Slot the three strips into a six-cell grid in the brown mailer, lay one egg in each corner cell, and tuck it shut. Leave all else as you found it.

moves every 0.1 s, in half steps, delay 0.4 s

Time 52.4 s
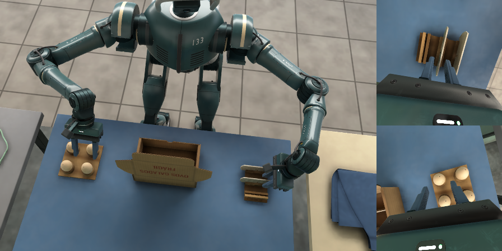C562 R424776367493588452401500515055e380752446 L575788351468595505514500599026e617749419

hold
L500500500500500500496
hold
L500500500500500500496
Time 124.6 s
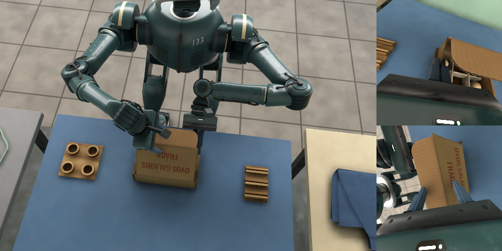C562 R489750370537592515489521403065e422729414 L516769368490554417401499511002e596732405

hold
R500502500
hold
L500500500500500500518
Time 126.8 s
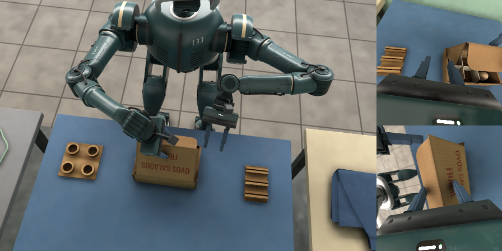C562 R493757370537592515489521403065e424732413 L529764370478559422405503530047e617734421

R500512506494500502500 L504508465505532490500
R499510504494502500500 L504508465506532492500
R499510504494502500500 L504508465507534489500
R499510504494500502500 L504508465505534490500
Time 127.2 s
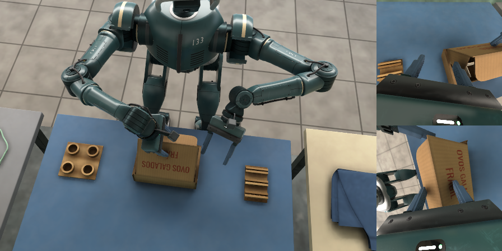C562 R493759373537592511489516402065e420733414 L529766362463564433416507554070e621735425

R499508504494500502500 L502508466505534490500
R499508504496500501500 L504510465505534490500
R499508504496500499500 L504508467505534490500
R499510504494500500500 L499510469506534492500
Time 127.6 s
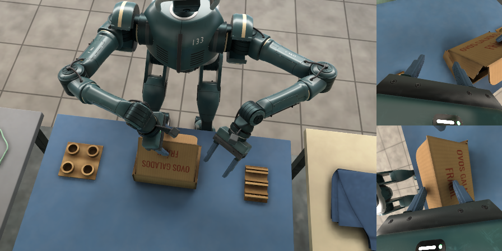C562 R493761374536593506489511401065e418733415 L530768354453571448433509573070e620735424

R499510504494500500500 L490512468505534490500
R499510504494500502500 L474516470505534490500
R499510504494500502500 L454518472505534490500
R499508504494500500500 L433522475505532490500
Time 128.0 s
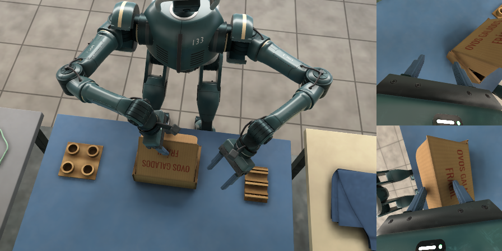C562 R493762375536593503489507401065e416734415 L531770346446576464454509588070e615737418

R499508504494500500500 L416524478506530492500e397500446
R499508503 L408528480506530492500e385502452
R498504501498500501500 L406528479503530491500e371504461
L411528484504524492500
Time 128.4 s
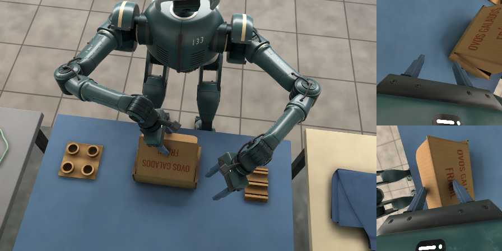C562 R494763376535594497489501401065e414734416 L525773340444581483480506598070e603738408

L422528491503518495500
L434530497501512496500
L443532505
L452532508
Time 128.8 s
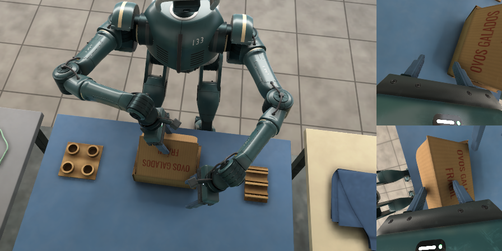C562 R494764376535594494489498401065e413734417 L505779336448585500504502600070e577739398

L459532509500500500500
L470522505
L486510502
hold
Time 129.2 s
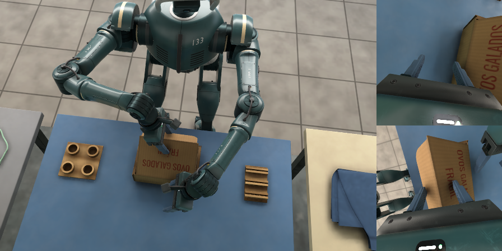C562 R494764376535594494489498401065e413734417 L490786336451587507514500599070e557741396

hold
L500500500
R499502498503502501500 L499502504
R499502496506502500500 L502504512500502500500
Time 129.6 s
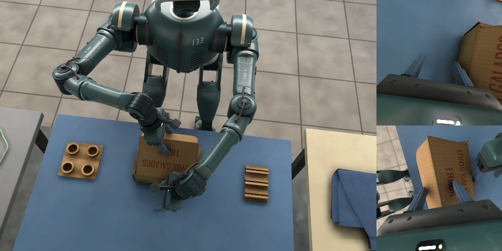C562 R494764376535594494489498401065e413734417 L483790337451587507514500599070e553744396

R496500495510502499500 L502506514500504500500
R496500493510502499500
R496504493506502500500
R496508493
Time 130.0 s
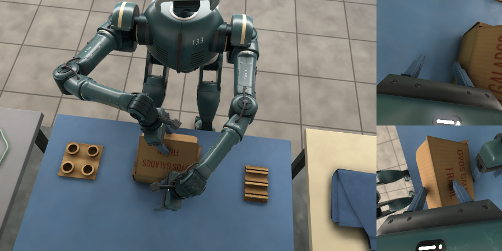C562 R494764376534594495489499401065e413734417 L483791338451587507514500599070e554744396

R495514491496502501500
R497518490492502502500
R497520490490500501500
R496522489488500502500
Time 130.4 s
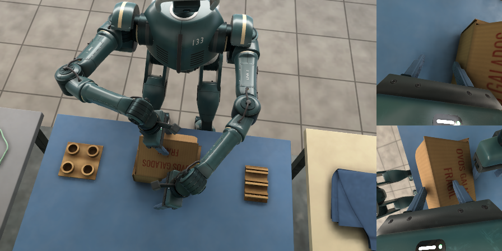C562 R493764375535594501488505401065e415735416 L484791339451587508516500599069e556744396

R496522489488502502500
R496516493488502502500
R497512499490500501500
R497512499490500501500
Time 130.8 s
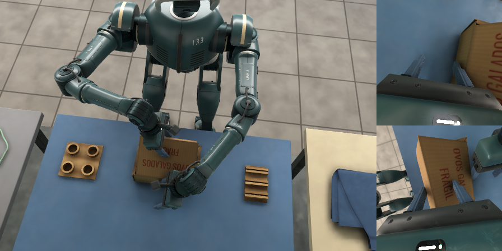C562 R493768374535594496488500401065e414736416 L484791339451587508516500599069e556744396

R497512499488500502500
R497512499489500504500
R497512499489500504500
R498510501488502502500
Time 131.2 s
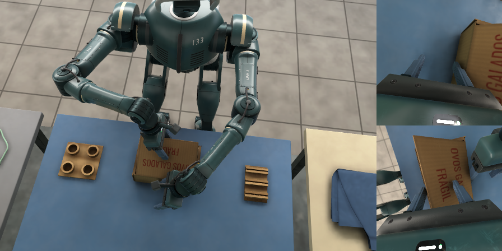C562 R493770373534593489488492401065e412737417 L484791339451587508516500599069e556744396

R498510501490502501500
R498510501490500501500
R498510501490500501500
R498510501490500501500
